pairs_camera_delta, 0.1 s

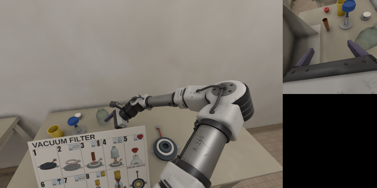R -180 182 645, -75 61 24, -25 -60 76, 110. Base. Camera 666, 0 -78 -62

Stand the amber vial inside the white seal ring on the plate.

position x=-57 y=+5 z=-10 rotation rx=+0.6 ry=-4.8 rz=-5.5
